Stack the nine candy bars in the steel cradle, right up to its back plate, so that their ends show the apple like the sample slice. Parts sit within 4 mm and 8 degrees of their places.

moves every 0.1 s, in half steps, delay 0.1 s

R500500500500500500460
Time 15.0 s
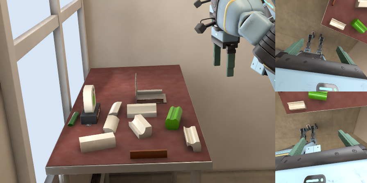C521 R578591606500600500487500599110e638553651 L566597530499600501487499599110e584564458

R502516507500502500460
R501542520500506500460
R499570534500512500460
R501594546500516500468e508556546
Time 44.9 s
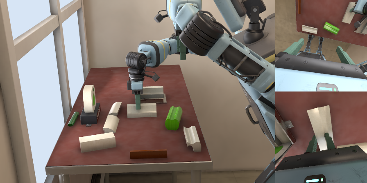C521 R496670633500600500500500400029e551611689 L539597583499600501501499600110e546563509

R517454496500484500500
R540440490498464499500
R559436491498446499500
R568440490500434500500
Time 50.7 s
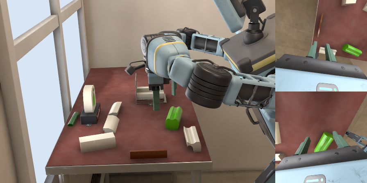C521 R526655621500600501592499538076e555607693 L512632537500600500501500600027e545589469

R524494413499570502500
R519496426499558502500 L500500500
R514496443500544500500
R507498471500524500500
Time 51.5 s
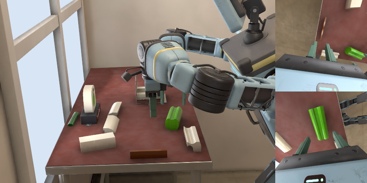C521 R532653599500600501598500478076e542603675 L510635534500600500501500600027e546590467

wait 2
L499500502
hold
L499500502
hold
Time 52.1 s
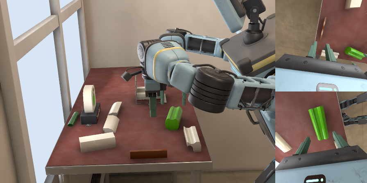C521 R532653599500600501598500479076e543603676 L510635534500600500501500600027e545590467

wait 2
R500532504
R503564510498500499500
R503576510e505536510
R500570504
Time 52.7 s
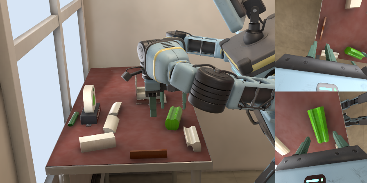C521 R533662600500600500598500479076e543609677 L510635534500600500501500600027e545590467

R500548500
R500520500
R500504500
hold
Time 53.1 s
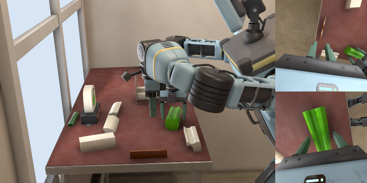C521 R533671600500600500598500479076e543613678 L510635534500600500501500600027e545590467

R500500500
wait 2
R500500500500500500460
R500500500500500500460
R500500500500500500460
R500500500500500500460
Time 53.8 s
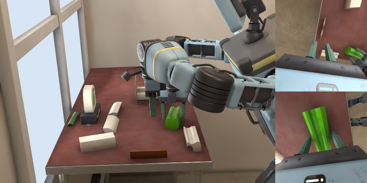C521 R533671600500600500598500479061e543613678 L510635534500600500501500600027e545590467

R500500500500500500490
R500500500500500500490
R500490500500500500490
R500474500
R502456516500488500500
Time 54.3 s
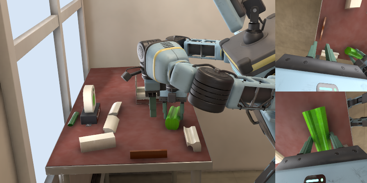C521 R533669600500600500598500479056e543612678 L510635534500600500501500600027e545590467

R507442543500472500500
R509442570500456500500
R510454590500444500500
R505464597500438500500e569490577
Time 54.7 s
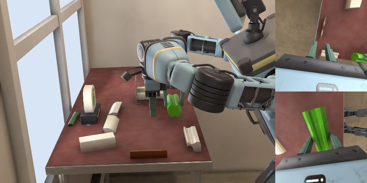C521 R534658614500600499599500510056e553607690 L510635534500600500501500600027e545590467

R500464599500436500500e575490572
R496466597502434501500e574494564
R489468599501434503500e576498558
R483474599500434500500e570502547
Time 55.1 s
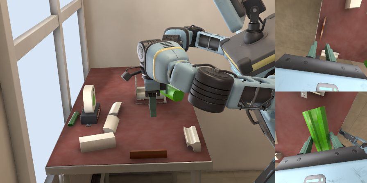C521 R534652634500600500586500551056e565606702 L510635534500600500501500600027e545590467

R476476598500432500500
R473480597502432501500
R467480594501434503500
R461488592501434503500
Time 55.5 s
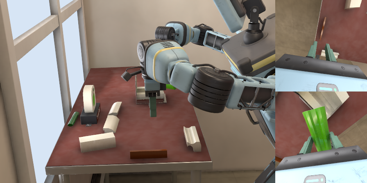C521 R528647656501600499550500587056e579607711 L510635534500600500501500600027e545590467

R456504590502434501500
R458520578502444501500
R467536556501458503500
R479534532501474503500
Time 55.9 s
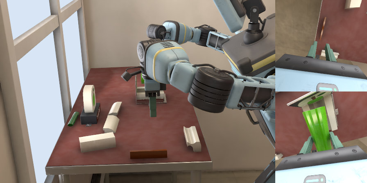C521 R520649674501600499508500600056e585609713 L510635534500600500501500600027e545590467

R491516512
hold
hold
hold
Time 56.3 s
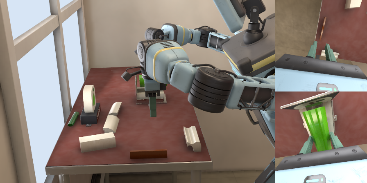C521 R518653677501600500500500600056e585611714 L510635534500600500501500600027e545590467

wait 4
R501496498
hold
hold
hold
R492516499502500501500e496496499
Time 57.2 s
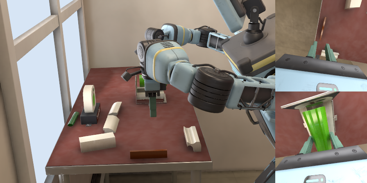C521 R518653676501600500500500600056e585611713 L510635534500600500501500600027e545590467

R486534499
R486540499502500501500
R491538501
R496528500
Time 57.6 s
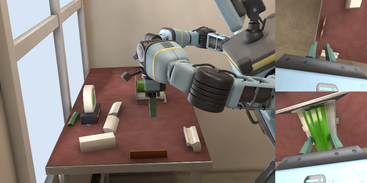C521 R515662676501600501500499600056e584612713 L510635534500600500501500600027e545590467

R498518499
R496512499
R494508500
hold
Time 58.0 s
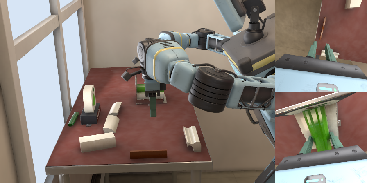C521 R515665676501600501500499600056e583613713 L510635534500600500501500600027e545590467

R498502499499500502511
hold
hold
hold
hold
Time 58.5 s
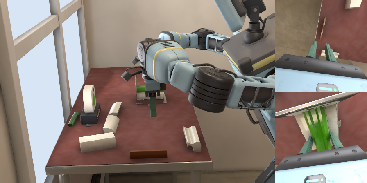C521 R514665676500600501500499600066e583613712 L510635534500600500501500600027e545590467

hold
hold
hold
R502478501
R502452501
